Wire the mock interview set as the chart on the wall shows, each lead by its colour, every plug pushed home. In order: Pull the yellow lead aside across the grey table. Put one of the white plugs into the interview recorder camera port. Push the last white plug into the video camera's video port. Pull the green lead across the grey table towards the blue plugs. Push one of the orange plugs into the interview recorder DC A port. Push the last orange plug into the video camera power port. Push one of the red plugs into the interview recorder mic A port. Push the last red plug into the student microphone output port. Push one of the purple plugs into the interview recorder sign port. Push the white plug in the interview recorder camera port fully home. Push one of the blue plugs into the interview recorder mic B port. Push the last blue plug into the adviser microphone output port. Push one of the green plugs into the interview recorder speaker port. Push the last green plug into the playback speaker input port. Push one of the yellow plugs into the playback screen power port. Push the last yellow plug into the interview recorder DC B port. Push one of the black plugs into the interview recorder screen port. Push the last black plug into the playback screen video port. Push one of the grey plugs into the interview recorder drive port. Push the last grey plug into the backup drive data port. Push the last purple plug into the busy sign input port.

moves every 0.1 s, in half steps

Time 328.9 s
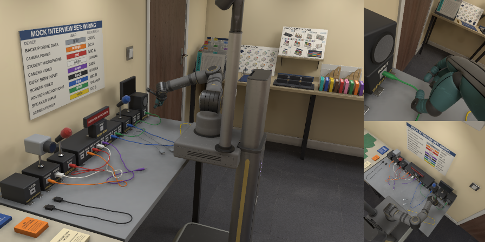C521 R469675758461590518542499591011t514523590i514556591m505536563e549608709

R546468451497500501500
R531476466
R517488481
hold
hold
hold
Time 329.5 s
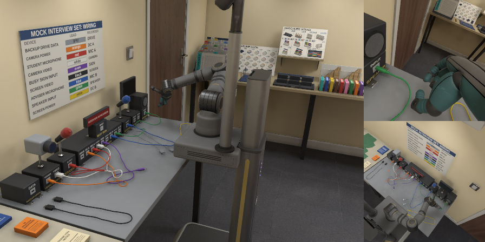C521 R475671752461590518542500591011t514523590i514556591m505536563e557602706

R498500499 B499504500
B495515500
B489530500
B484544500
B482551500
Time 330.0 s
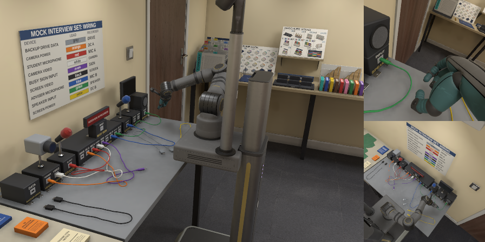C521 R474671741461590517542501591011t514523590i514556591m505536563e556602694

B483550500
B486542500
B490529500
B495514500
hold
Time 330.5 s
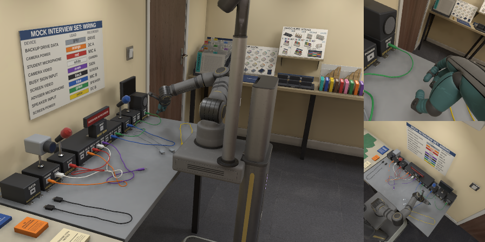C521 R474670720461590518542500591011t514523590i514556591m505536563e556602675

hold
hold
hold
R507502494500492500500t500498500i500501500
R517504492500482500500
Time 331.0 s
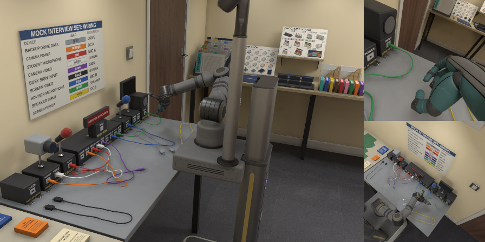C521 R474671721461590517541501591011t514523590i514556591m505536563e557602675

R525506487501470503500
R531508485501460503500
R537512482500450504500e578500463
R542512480500442504500e582500454
R546514475500438504500e578494448
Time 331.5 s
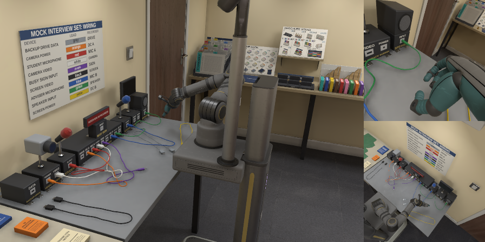C521 R481673718456590506514501599013t514521590i514557591m505536563e571601668

R549514474500436504500e560478446
R550516472498436505500
R551520470496436505500
R551518475498442505500e398370469
R550508481501446507500e382388480
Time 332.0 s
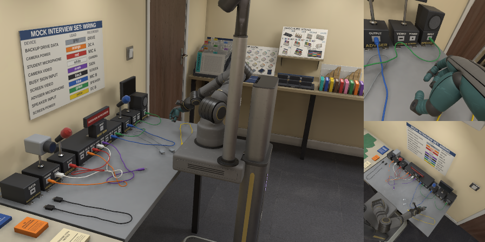C521 R493678709456588480461501592013t514521590i514557591m505536563e572587658

R553504480502446505500
R557508471498442504500
R559516465495438502500
R559518465495436502500
R556518468495436502500
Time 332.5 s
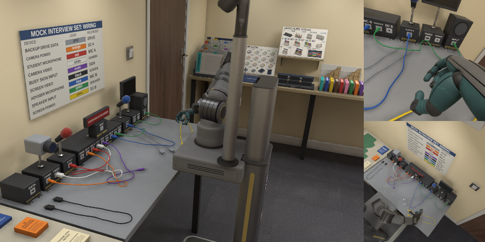C521 R505679704464586464428499569013t514521590i514557591m505536563e561581659

R553518469495438502500
R550516472494442499500
R542516475496448500500
R536514479496454500500
R530516483496460500500
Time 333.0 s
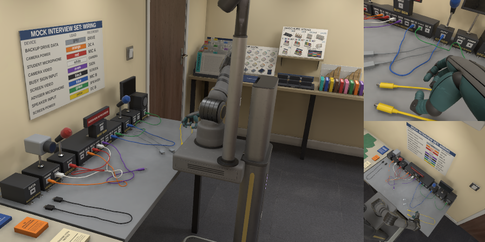C521 R518683696485584449404499528013t514521590i514557591m505536563e562587664

R524518485498472499500
R518524489498484499500
R512522492
hold
R501504498
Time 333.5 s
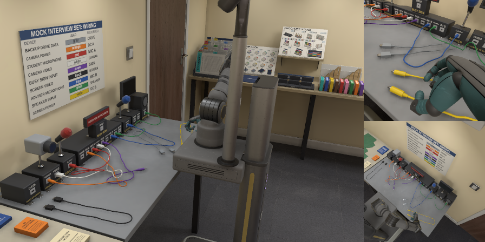C521 R523688694492584446401500515013t514521590i514557591m505536563e562591667

hold
hold
R497500497
R496506480
R492514464
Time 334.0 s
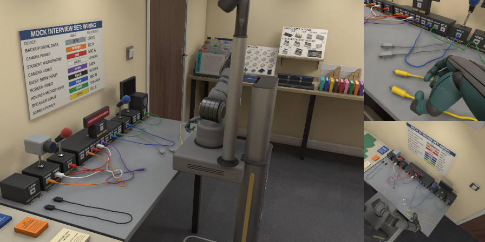C521 R523688692492584446401500515013t514521590i514557591m505536563e562591667

R493530453
R492542455
R493550466
R495550478
R498542490503500499500
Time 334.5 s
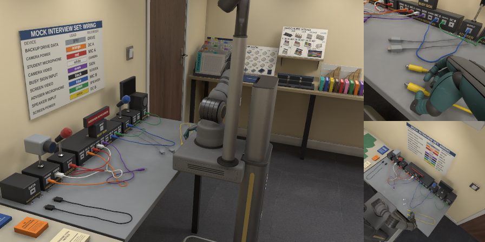C521 R522697684492584446401500515013t514521590i514557591m505536563e564594668

R500532496
hold
hold
R497502501
hold
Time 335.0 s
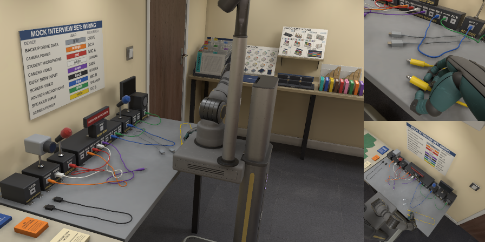C521 R522701683492584447401500515013t514521590i515557591m505536562e565596669

hold
hold
Rt499501501
Rt500503501i500498501
Rt500505501i500496501
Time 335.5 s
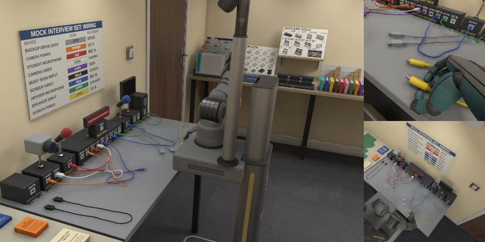C521 R522701683492584447401500515011t515522591i515556592m505536562e565596669

R498500499t500505500i500495500
Ri501495500
Ri501495500
Rt500502500i501495500
Ri500495500
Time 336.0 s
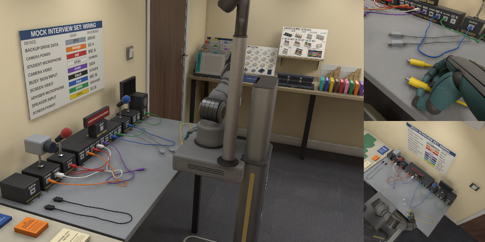C521 R522701683492584447401500515004t515526591i516549592m505536562e565596669

Rt500501499i500497499
Rt500508496i501492495m500500498
Rt501515491i503487490m500500497
Rt501512494i502489493
Rt501508497i501492496m500500497
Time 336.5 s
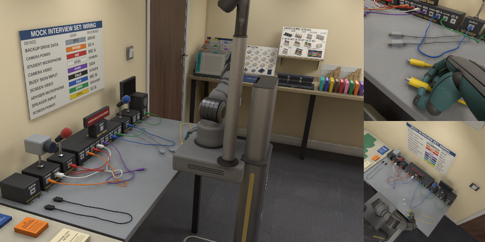C521 R522701683492584447401500515001t515528589i516547590m505536560e565596669

Ri501493497
R497498501t501507497m500500497
hold
hold
R497496501i500492496m500500497
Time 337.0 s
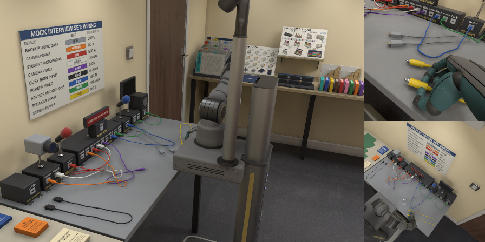C521 R521701683492584447401500515001t514528590i517547591m505536556e565596669

R491480505
R479464512500504500500
R457448527500514500500
R435442541500526500500m500501499
R413442557500540500500
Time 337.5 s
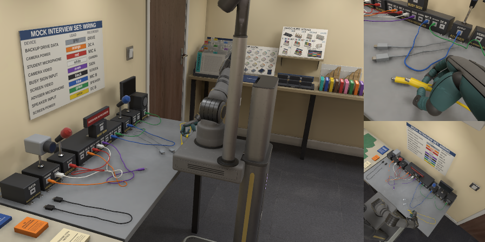C521 R515693688488584448403500522002t514528590i515547591m505537554e562591667

R398446566500548500500t502508496i502491495m500501499
R392454574502558501500t502510495i502490494
R392462579502562501500t502512494i503488493
R399472582502566501500t502514493i502487492
R403480584503566499500t502516492i502485491
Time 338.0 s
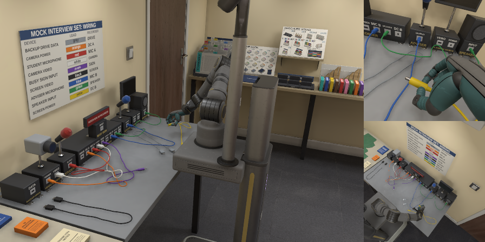C521 R489683706465584459424500565002t515528590i516547591m505538553e555586666

R404486586503568499500t502517491i503484490
R405492589503568499500
R407498590503568499500i503484489
R409500590503568499500i503484489
R417502587501568498500
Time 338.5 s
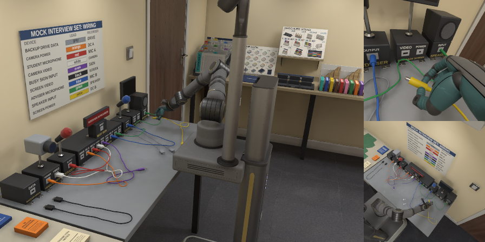C521 R467682727451585482466500594001t515528590i516547592m505538553e550593672

R426504585501568498500
R438510579501568498500
R450518572503566499500
R469526559503562499500
R486532546503556499500
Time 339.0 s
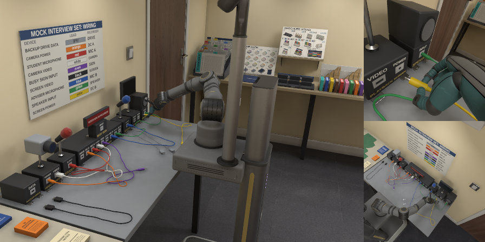C521 R456685744449586507515501599001t515528590i516546592m505538553e540609679

R491538540501544498500
R486540535501532498500
R476536529501518498500
R471526520
R478512510
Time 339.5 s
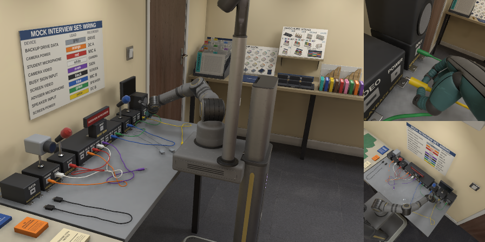C521 R451692750452586516533501594001t515528590i516546592m505538553e528619680

R489504504t502515491i503486490
Rt502511494i502490493
Rt501507497i501493496
hold
hold
hold
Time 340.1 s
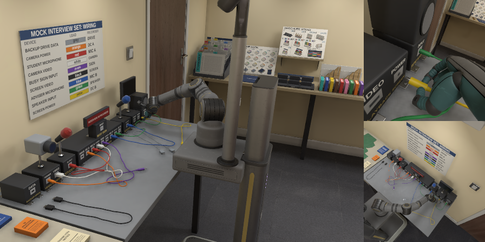C521 R451693751452586517533500594002t515528590i515547592m505538553e527620680

R494500504499502497500
R489500506498504495500
R486502507497504492500
R486500507497504492500
R489500506
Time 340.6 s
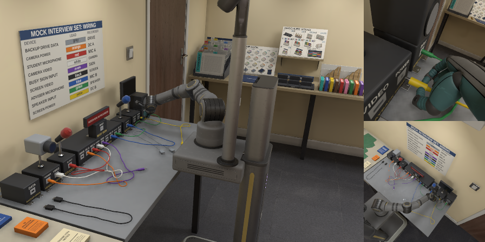C521 R449693752455588516535501594002t515528590i515547592m505538553e522622679

R489500504
R489500504
R490500502
R493498501
Rt502510496i502491495
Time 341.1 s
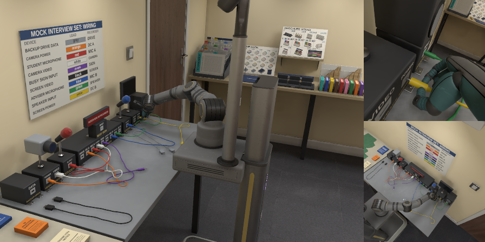C521 R447693753457589516536501593002t515528590i515547592m505538553e520623678

Rt502511494i502489493
Rt502513494i502487492
Rt502514492i502486490
Rt503516492i502484489
Rt503517491
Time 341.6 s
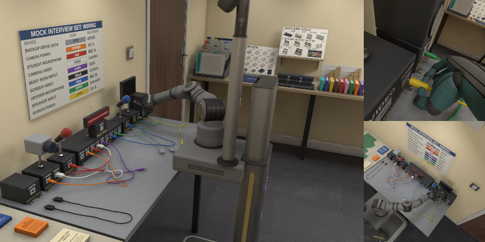C521 R447693753457589516536501593001t514528590i516547591m505538553e520623678

R494502499
R492502499
hold
hold
R491500500
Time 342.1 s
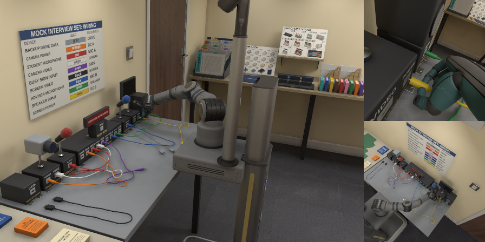C521 R447693753457589516536500593001t514528590i516547591m505538553e519624678

R489500500
R485500500
R485500500
R483500499
R480500500
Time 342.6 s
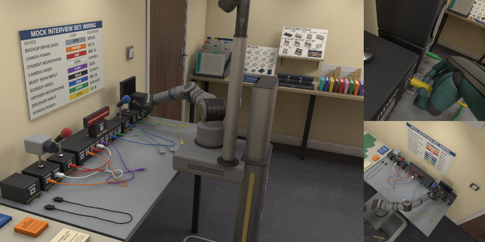C521 R446693753457589516537501593001t513529589i516547591m505538553e518624678

R478500499
R478500499
R477500498
R478502499
hold
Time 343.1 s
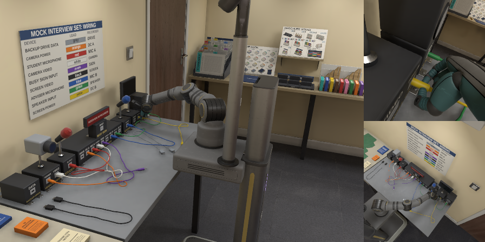C521 R445693754457589517537500593001t513529589i516547591m505538553e516625677

hold
hold
R489502495
R494502493
R501502492
R504502491
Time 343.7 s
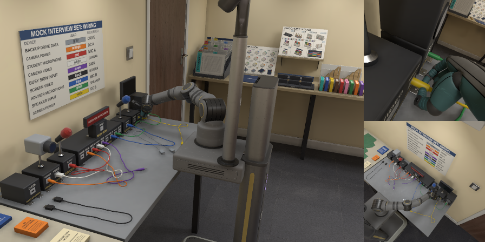C521 R445693753457589517537500593001t513529589i516547591m505538553e517625677

R503502493
Rt502516491
hold
hold
R500498500
hold
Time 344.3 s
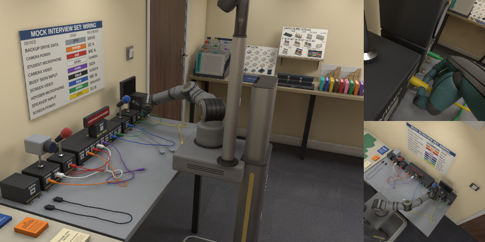C521 R445693753457589516536501593001t515529590i516547591m505538553e518624678

hold
R501500498
R500498500
hold
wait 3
R501500498t500509496i502491495
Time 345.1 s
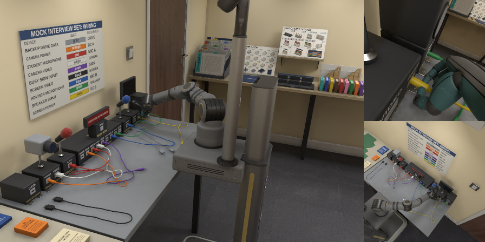C521 R445693753457589516536501593001t515529590i516547591m505538553e518624678

R502500496t501500500i500499500
Rt500499500i499501500
R502500496t500498499i499501499
Rt500498499i500501499
R501500498t500497500i500502499
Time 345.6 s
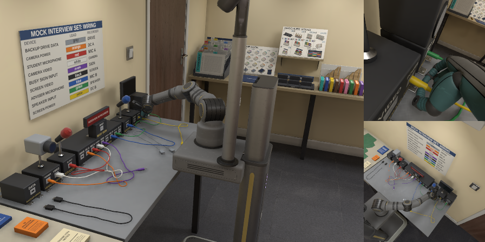C521 R445693752457589516536501593005t515527590i515550592m505538553e518624678

Rt499495501i499507499m500499504
Rt500497501i499508500m500500505
Ri499505500m500500506
Ri500501500m500500505
Ri500499500m500499504
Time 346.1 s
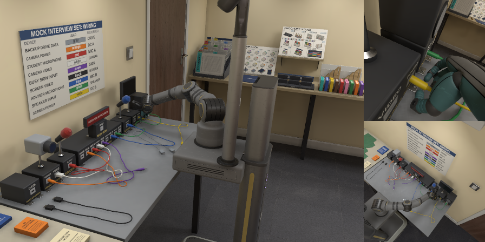C521 R445693752457589516536501593012t515523590i514557591m505537559e518624678

Rm500499503
Rm500500502
R500498500
R506488496
R514472493
R532458484500494500500
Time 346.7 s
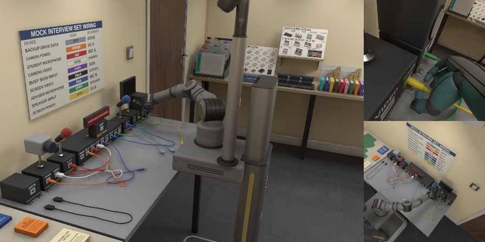C521 R447691751457589516536500593012t515523590i514556591m505537562e520622678

R553452471499482502500
R579456457501468503500
R600468444501454503500e637422494
R607480434499444502500e641434480
R604488431499438502500e629444468
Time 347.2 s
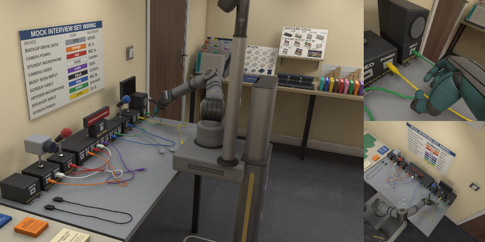C521 R466683740452588503507500600011t515523590i514556591m505537562e544605678

R597494432499436502500e601446460
R588498432497436503500e564436454
R582500434497436503500e521424454
R578496434498436504500e493424457
R580496431498436504500e486436463
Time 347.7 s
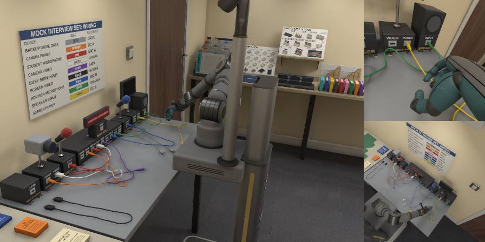C521 R485682724455587480459499591011t515523590i514556591m505537562e558592669

R579498428497436503500e493458473
R579500428497436503500
R573502430496436500500
R568502432496436500500
R562502436496434500500
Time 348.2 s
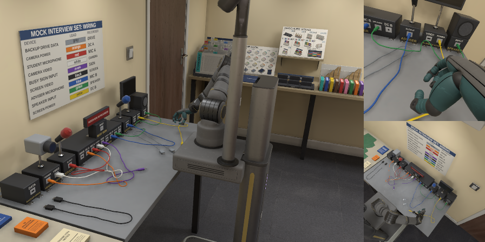C521 R502682708468586460421500561011t515523590i514556591m505537562e559586664

R554502439495436502500
R543504445496436500500
R528506451496440500500
R513508462497446501500
R500510471497452501500
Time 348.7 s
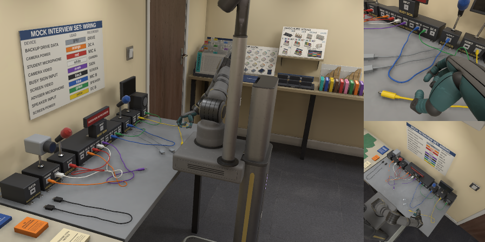C521 R511683696489585448402499520011t515523590i514556591m505537562e558588666

R492512479498460499500
R488516483498470499500
R488522488498482499500
R491522491
R494514495500496500500
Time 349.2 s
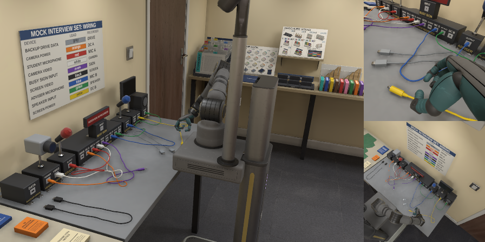C521 R509687693499584446400500502011t515523590i514556591m505537562e555593670

hold
hold
hold
R507504484t499499500i500501500
R516508465
R522514451
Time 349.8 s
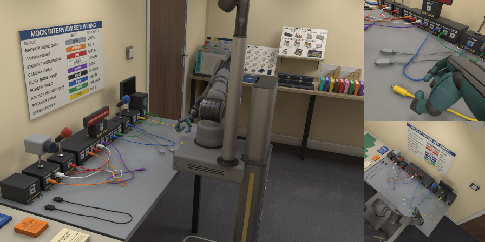C521 R510688692499584446400500501012t514522590i514557591m505537562e556592670

R520520450
R513532462
R503544475499500497500
R488546488
R476540496
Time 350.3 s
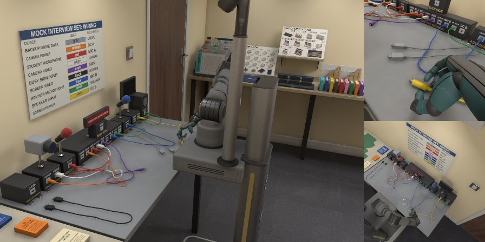C521 R512696683500584445400501502013t514522590i514557591m505537562e558594670

R474532499500502500500
R482526501
R491516500
hold
hold
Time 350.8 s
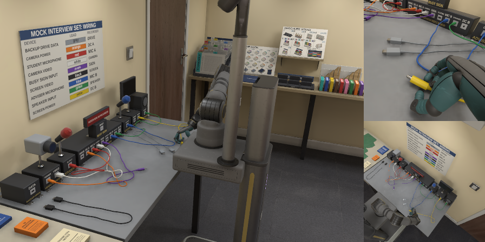C521 R509701683499584445400500503013t514522590i514557591m505537562e557598673

Rt500503500i500498500
Rt500505500i500495500
R497500501
Ri500496500
Ri501495500
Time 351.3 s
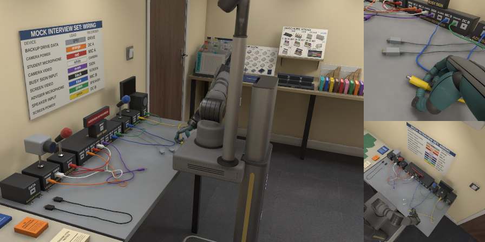C521 R509701683499584446400501503006t515526590i515552591m505537562e557598673

Rt500502500
Rt500502500i501495500
Rt500499500i499500500
Rt501504497i501494497m500500499
Rt501511494i502489493m500500497
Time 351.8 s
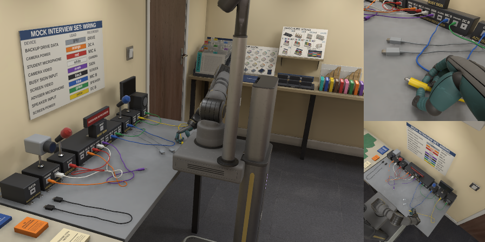C521 R509701683499584446400500503003t515527590i516548591m505537562e557598673

Rt502514492i503487491
Rt501509496i502492495m500500497
Rt500507498i501493498m500500497
R498498499
Ri500493497m500500497
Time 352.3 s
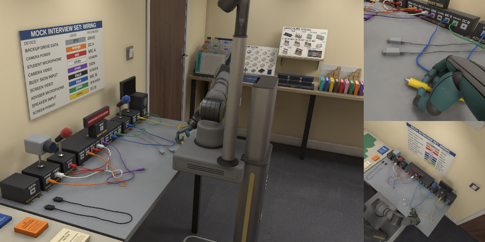C521 R509701683499584446400500503002t514528590i515547592m505537557e557598673

Rt501508497
R497496501
R490482502m500500498
R480464506500502500500
R457450512500514500500
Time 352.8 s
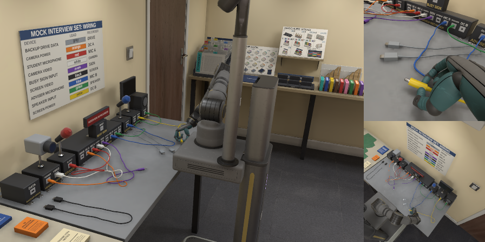C521 R507697683499584446400500503002t514528590i515547591m506537554e556596672

R434442516500528500500m500501498
R411442523500542500500
R394446525502552501500
R390454525502558501500t502510495i502491495
R393464522502562501500t502511494i502490493
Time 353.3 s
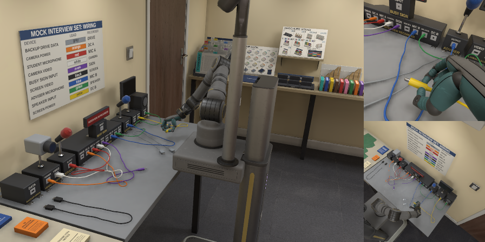C521 R485685689480584450408501538002t514528590i516547591m506538552e553587668

R401474521502564501500t502513493i502488492
R404482518502564501500t502515492i501487491
R408488514501564498500t503516491i501486491
R410494510501564498500t503517490i501485490e570602540
R412494511501564498500e570650554
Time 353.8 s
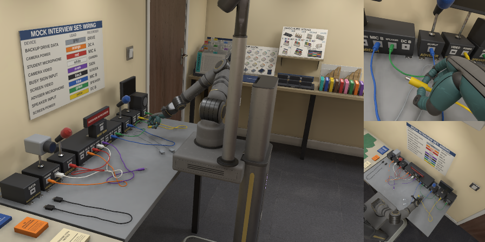C521 R463683692460585465436502577001t514529590i516547591m506538552e557592670

R412490515503564499500e534660555
R413492518503566499500e476632548
R415498512502566501500e434598540
R422504509502566501500
R430508504502564501500
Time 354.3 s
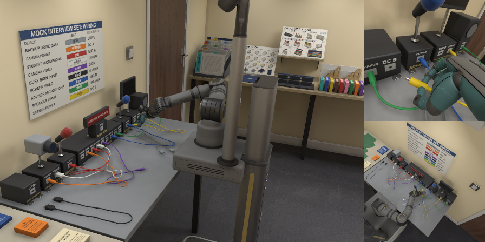C521 R445682695450585486476502597001t514529590i516547591m506538552e552618680

R443514500503564499500
R453520496503562499500
R471526491503556499500e407536497
R485532489503550499500
R489536491501540498500t503515492i502487492
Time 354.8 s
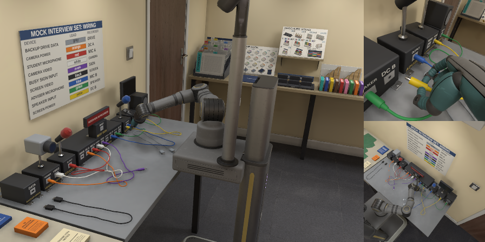C521 R436687695450586512525501597001t514529590i516547591m506538552e530626681

R480536495501528498500t503513493i502488493
R472532503501516498500t503512494i502490494
R471522507t502507496i501494497
R480512506
hold
